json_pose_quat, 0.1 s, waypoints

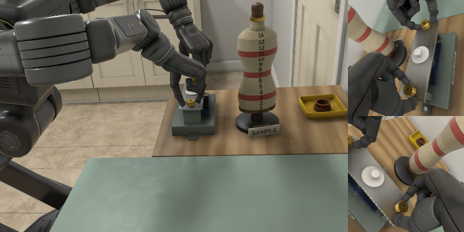R 465 -83 98, -1 -1 -100, 95 32 -1, 14, tips 14 26 125, 15 66 125, 7 44 65, -10 43 57, -22 41 52. L 464 75 99, 0 0 -100, -62 79 0, 13, tips 16 -28 124, 15 -68 125, 6 -44 66, -10 -42 58, -22 -41 53. Base. Camera 559 -919 518, -15 86 -48, 99 11 -10
{"right": {"position": [0.465, -0.083, 0.098], "rotation": [0.000, -0.583, -0.812, 0.006], "gripper": 0.014, "thumb": [0.014, 0.026, 0.125], "index": [0.015, 0.066, 0.125], "middle": [0.007, 0.044, 0.065], "ring": [-0.010, 0.043, 0.057], "little": [-0.022, 0.041, 0.052]}, "left": {"position": [0.464, 0.075, 0.099], "rotation": [0.001, -0.328, 0.945, -0.001], "gripper": 0.013, "thumb": [0.016, -0.028, 0.124], "index": [0.015, -0.068, 0.125], "middle": [0.006, -0.044, 0.066], "ring": [-0.010, -0.042, 0.058], "little": [-0.022, -0.041, 0.053]}, "base": [0.000, 0.000, 0.000]}

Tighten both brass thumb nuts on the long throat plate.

{"right": {"position": [0.465, -0.083, 0.099], "rotation": [0.004, -0.284, -0.959, 0.003], "gripper": 0.015, "index": [0.015, 0.067, 0.125], "middle": [0.006, 0.044, 0.070], "ring": [-0.010, 0.041, 0.064], "little": [-0.021, 0.039, 0.059]}, "left": {"position": [0.464, 0.074, 0.098], "rotation": [0.000, -0.623, 0.782, -0.003], "gripper": 0.014, "thumb": [0.016, -0.027, 0.124], "index": [0.015, -0.067, 0.125], "middle": [0.006, -0.044, 0.070], "ring": [-0.010, -0.039, 0.063], "little": [-0.021, -0.039, 0.057]}}
